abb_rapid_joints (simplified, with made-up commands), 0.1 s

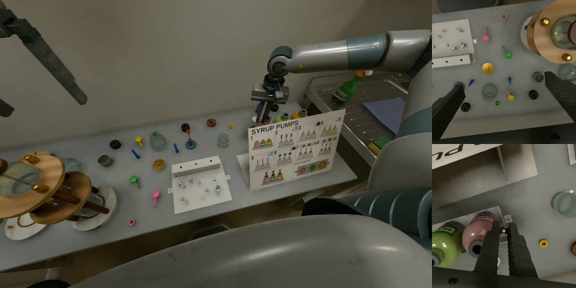R joints 104 58 -115 114 -89 74 -99, 538 -338 984, 0 0 -100, 45 89 0, 13. L joints 130 51 -99 118 -57 98 -113, 455 258 1280, 0 0 -100, 0 100 0, 128. Torso joints 774. Base. Head -15 55. Camera 125 -19 1488, 55 -15 -82, -26 -97 0
T_ROB_R: MoveAbsJ [103.5,57.6,-115.4,114.2,-89.0,74.1,-98.6], v10, fine, tool0;
T_ROB_R: g_MoveTo 12.7;
T_ROB_L: MoveAbsJ [130.2,51.3,-99.0,118.2,-57.3,98.1,-112.6], v10, fine, tool0;
T_ROB_L: g_MoveTo 128.0;
Set_torso [774.2];
Set_base [0.0,0.0,0.0];
Set_head [-15.1,55.1];

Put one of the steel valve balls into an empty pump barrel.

T_ROB_R: MoveAbsJ [104.5,63.0,-116.3,108.8,-88.4,75.2,-109.3], v400, fine, tool0;
T_ROB_R: g_MoveTo 10.0;
T_ROB_L: MoveAbsJ [130.2,51.3,-99.0,118.3,-57.4,98.1,-112.6], v10, fine, tool0;
Set_base [0.2,0.0,0.0];
